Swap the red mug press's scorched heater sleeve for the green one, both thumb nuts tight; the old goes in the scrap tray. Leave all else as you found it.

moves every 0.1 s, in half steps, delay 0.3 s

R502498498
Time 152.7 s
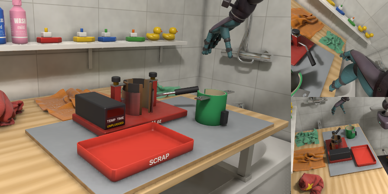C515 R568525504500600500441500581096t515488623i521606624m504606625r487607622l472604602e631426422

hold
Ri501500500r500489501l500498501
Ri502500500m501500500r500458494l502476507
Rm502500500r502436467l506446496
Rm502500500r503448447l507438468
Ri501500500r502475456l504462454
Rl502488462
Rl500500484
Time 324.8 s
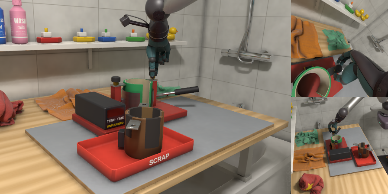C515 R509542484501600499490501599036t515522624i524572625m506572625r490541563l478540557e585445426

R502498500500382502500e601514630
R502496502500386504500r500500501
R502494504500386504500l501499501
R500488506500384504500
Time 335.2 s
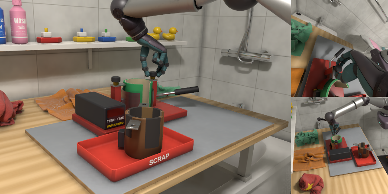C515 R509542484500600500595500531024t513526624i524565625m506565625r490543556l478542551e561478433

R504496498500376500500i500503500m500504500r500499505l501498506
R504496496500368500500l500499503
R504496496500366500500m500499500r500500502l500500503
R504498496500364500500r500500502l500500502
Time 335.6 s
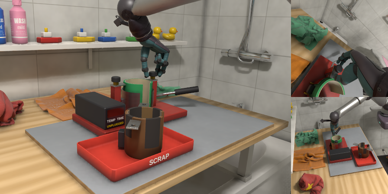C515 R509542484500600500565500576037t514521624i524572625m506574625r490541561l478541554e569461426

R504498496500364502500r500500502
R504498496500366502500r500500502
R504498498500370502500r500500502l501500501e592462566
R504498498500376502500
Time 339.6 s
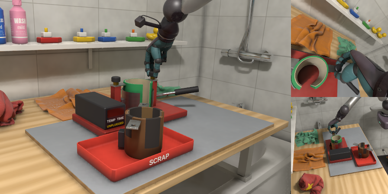C515 R509542484500600498474502597021t515528624i524565625m506564624r490542556l478542551e590442429

R498498498502636500500
R498498498502634498500
R500498498500622498500
R500498500500604500500
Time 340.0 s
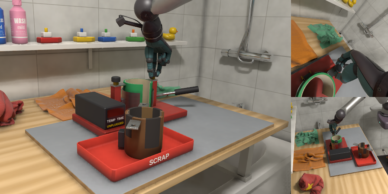C515 R509542484500600499548501588021t515527624i524564625m506563624r490543556l478542551e575453425

R500498500500570500500
R502498500
hold
hold
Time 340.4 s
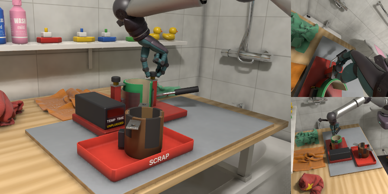C515 R509542484500600500594500535021t515528624i524565625m506564625r490543556l478542551e562477432

hold
Rt504513497i498492498m500494498
R502498502500496500500t501505499i499497499m500498499
R502498502502472500500t500499500i500501500m500501500
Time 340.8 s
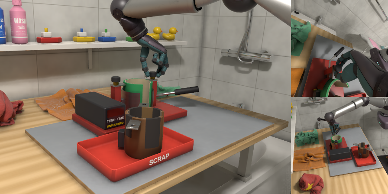C515 R509542484500600500596500530021t515528624i524565625m506564625r490543556l478542551e561479433

R502498502502444502500t500497500i500503500m500503500
R502498500502410502500t500495500i500505500m500505500e541396459
R502496500500388502500t500494500i500506500m500507500r500499502l500499501
R504496496500374500500t500496500r500498506l501498505
R504496496500368500500i500502500m500503500r500498504l500498504
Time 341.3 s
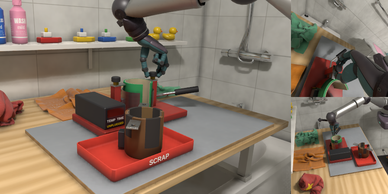C515 R509543484500600500588500547027t515526624i524567626m506567625r490543556l478542551e562474431

R504496494500364500500r500498506l501499506
R504496496500364500500r500499505
R504498496500364502500r500499505l501500504
R504498498500366502500r500500502
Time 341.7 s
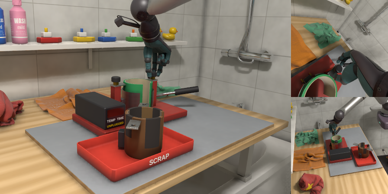C515 R509542484500600499537500593036t515521624i524572626m506573625r490541560l478540555e573455425

R504498498500372502500r500500501e592466572
R504496498500378502500r500500501
R502496500500384504500
R502496502500388504500
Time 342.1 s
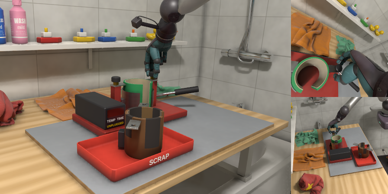C515 R509543484502600499454502589037t515521624i524572626m506573625r490540565l479539559e591442430

R500494504500390504500
R500490504500386504500e610616683
R502488506498382504500
R504486508496376506500
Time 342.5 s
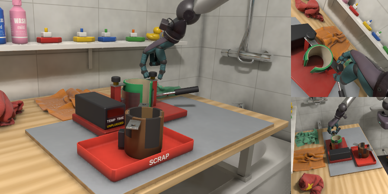C515 R509544483503600500409502542037t515521624i524572626m506573625r490540566l479539559e607446452

R504488510496372504500
R504492508496368504500
R504496506496366502500
R504500502496366502500
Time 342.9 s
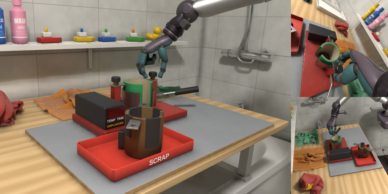C515 R509543483502600501401502484037t515521624i524572626m506573625r490540566l479539559e618463472

R504500500496368500500t500505500i500494500m500496500
R504500498496380500500
R504500498498400498500i500494500m500496500
R504500496498436498500t500504500i500499499m500496500
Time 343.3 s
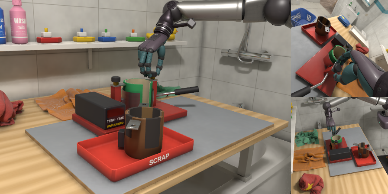C515 R509542484500600501440501420037t515521624i524572626m506573625r490540566l479539559e609485481

R506498498500472498500m500496500
R506498500500516498500t500499500m500496500
R506498500500554498500t500504499i499496500m500499500r500500499e571488540
R506498500500588498500t501511497i499493499m500497498r500500497l500500498
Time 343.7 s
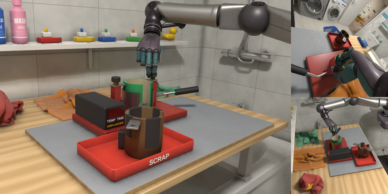C515 R508542484499600500489500401026t515526624i524567625m506566625r490540566l479539559e587494472

R504498500500614500500t502516496i499491498m500494497
R504496498500628502500r500500497l501500497
R504496496498634502500t503514496i499490497m500493497r500500497e628412513
R504498496498636504500i498491498m500493498r500500497l501501498
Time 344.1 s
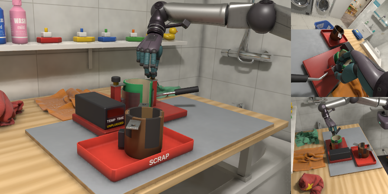C515 R509542484501600501451502413022t514529624i524566625m506566625r490540564l479539558e601490479

R504498496498636504500t503515496r500500497l500500498
R504500496500632504500r500500497l500500498
R504500496500628502500
R504500496500620502500r500501497l500501498
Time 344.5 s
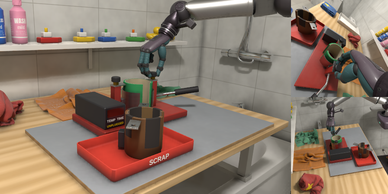C515 R509543484502600501408502462022t514528624i524565625m507565624r490540561l479540555e616478480

R504500496500616502500
R504500498500612502500e392416327
R502498498502614502500t506515496r500501499l500501498
R502498498502616502500e399480362
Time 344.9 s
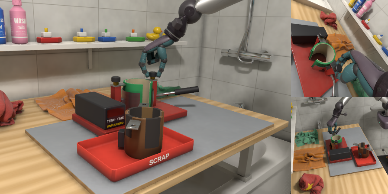C515 R509543484502600500405502531022t513529624i524565625m506565625r490540558l479540553e613452462

R502498498502624502500
R500498498504630502500r499501499
R500498498504634500500
R500498498504636498500e403566468
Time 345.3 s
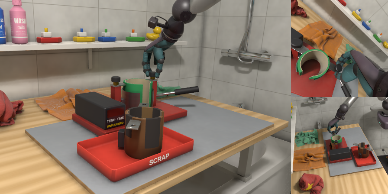C515 R509543484500600498450502587022t514529624i524565625m506565625r490542557l478541551e593441432

R500498500502636498500
R500498500502636500500
R500498500502636500500
R500498498502632500500
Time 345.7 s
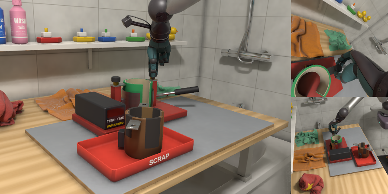C515 R509543484500600499514501599022t515528624i524565625m506564625r490542556l478542551e581447424

R500498498500620498500
R502498498500600500500t504512497i499494498m499496498r500501500
R502498500500566500500t501504499i500498499m500499499
R502498500500528500500t500499500i500501500m500501500r500499500
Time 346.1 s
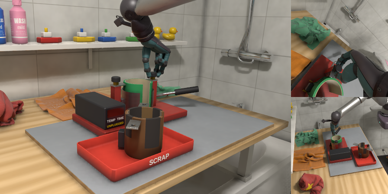C515 R509543484500600500578500562022t514528624i524565625m506564625r490542556l478542551e567463427

R502498500500484500500t500496500i500503500m501503500r500499500
R504498498500448500500t501494500i500505500m500504500
R504498498500414500500t502494500i500506500m500506500r500499504l500499503e539404461
R504496498500390500500t501496500i500504500
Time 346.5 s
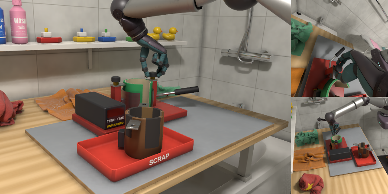C515 R509543484500600500595500532024t513527624i524566625m506566625r490542556l478542551e561478433

R504496498500376500500t501499500r500499507l501498506
R502496496500370500500l501499503
R502498496500368500500r500500504
R504498496500368502500r500500502l500500502
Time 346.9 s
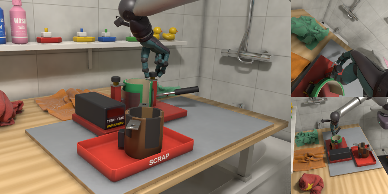C515 R509543484500600500562500578036t514521624i524572625m506573625r490541561l478540554e569460426

R504498498500368502500r500500502l500500503
R504498498500370502500r500500502l500500502e591446544
R504498498500372502500l500500502
R504498498500376502500
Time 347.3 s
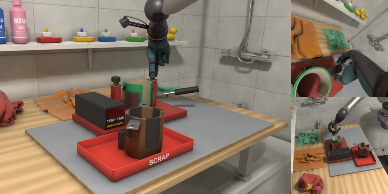C515 R509543484501600499501501600036t515521624i524572625m506573625r490540564l479539557e580448424

R502496500500382502500
R502496502500386504500
R500494504500388504500e616574675
R500490506498388504500
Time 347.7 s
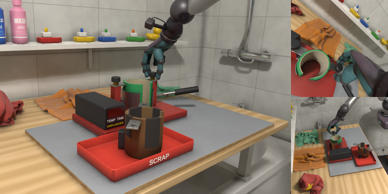C515 R509543483502600499428502570036t515521624i524572625m506573625r490540566l478539559e598441438

R502488508498384504500
R504486508496378504500
R504488508496374506500
R504492506496370504500
